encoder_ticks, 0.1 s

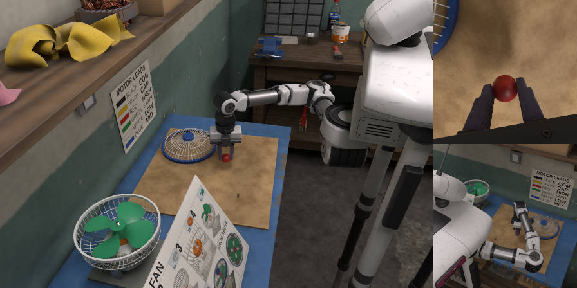R joints 76 85 -84 124 89 -97 -65, 626 -100 80, 0 1 -100, -92 -38 -1, 31. Torso joints 656. Base. Camera 284 803 850, 31 -74 -59, -93 -36 -3
2918,3015,1087,3462,3061,944,1308,31,656,0,0,2048

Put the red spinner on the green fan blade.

2842,3032,1118,3452,3092,927,1269,0,656,0,0,2048
